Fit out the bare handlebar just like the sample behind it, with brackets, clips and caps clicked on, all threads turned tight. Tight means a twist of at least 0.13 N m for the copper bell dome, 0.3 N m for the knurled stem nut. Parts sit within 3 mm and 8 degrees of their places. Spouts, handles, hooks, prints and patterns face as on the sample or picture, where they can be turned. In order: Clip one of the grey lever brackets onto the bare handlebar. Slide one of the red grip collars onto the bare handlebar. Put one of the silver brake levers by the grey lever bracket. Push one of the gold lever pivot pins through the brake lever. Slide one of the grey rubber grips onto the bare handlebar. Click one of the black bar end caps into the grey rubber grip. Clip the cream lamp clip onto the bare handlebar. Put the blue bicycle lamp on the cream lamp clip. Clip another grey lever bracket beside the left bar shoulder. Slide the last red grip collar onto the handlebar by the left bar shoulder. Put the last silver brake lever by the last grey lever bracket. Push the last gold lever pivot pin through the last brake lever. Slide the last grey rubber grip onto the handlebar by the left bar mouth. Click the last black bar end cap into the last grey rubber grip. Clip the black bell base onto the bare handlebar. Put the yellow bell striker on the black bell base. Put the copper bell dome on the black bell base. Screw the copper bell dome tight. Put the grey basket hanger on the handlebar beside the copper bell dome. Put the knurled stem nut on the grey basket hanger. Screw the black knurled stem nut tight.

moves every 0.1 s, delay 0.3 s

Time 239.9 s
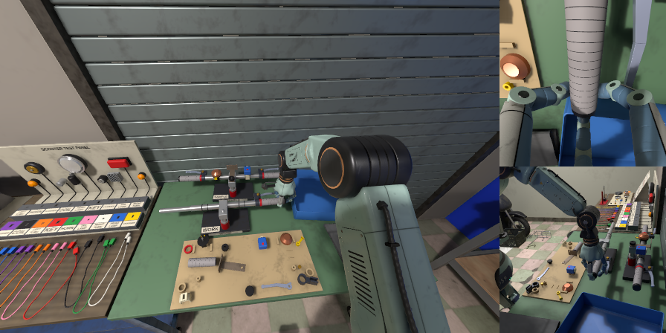C539 R536658381501600502540498592025t500480644i516514645m483511644e542546309

R488520501
Rt500527484i469475473m535478476
hold
R488518500
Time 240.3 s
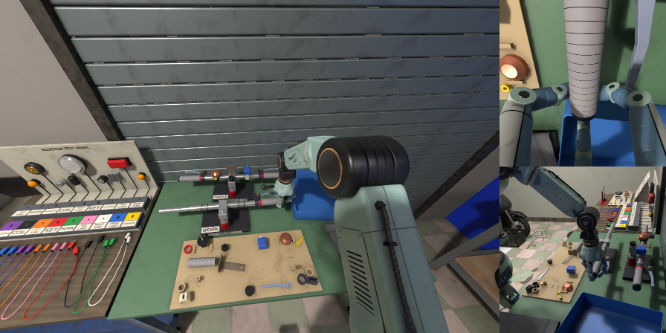C539 R535660381501600503540497592023t500481643i513514643m482512641e542546310

R485522500
R483526499
R484524499
Rt500513493i482485483m528487479
Ri483485485
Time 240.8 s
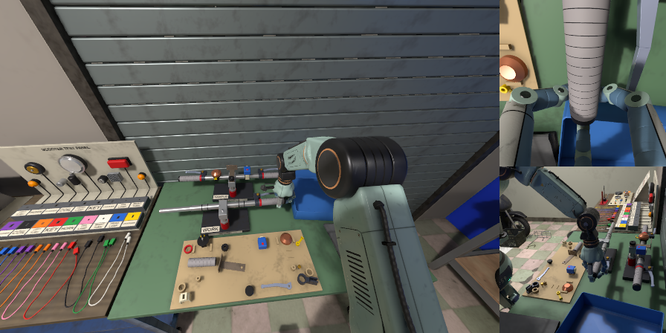C539 R534663380501600502540498592006t500491639i504509639m487508641e541547310

Rt500515492i482484484
Rt500519489i478482480m532486475
Rt500521488i477482479m534485474
R499500500500500500500t500521487i476481478m535484473
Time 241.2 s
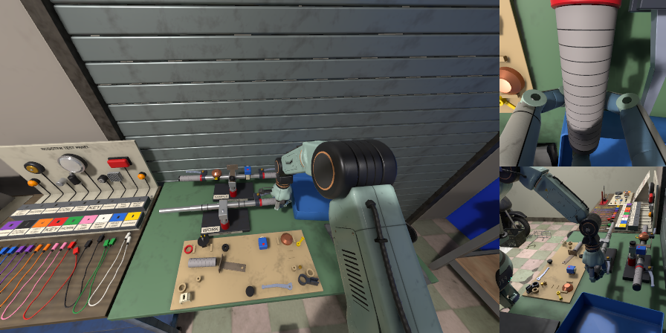C539 R533666380499600502540499591000t500494639i500505637m491501640e541550311

Rt500522485i476480475m535484470
Rt500522483m535484468
Ri478479473
Ri479479474
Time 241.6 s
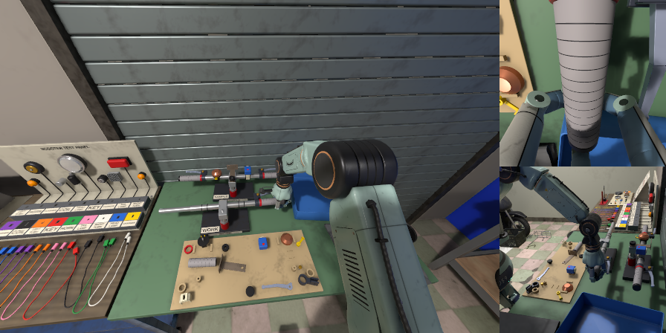C539 R533666380499600502540499591000t500496642i498506640m491499643e542550311

R498501499t500520484i481480475m534487469
Rt500515489i486483483m528490478
R495501499t500509493i492487489m522494485
R493501498500500499500t500503497i499490496m515498492
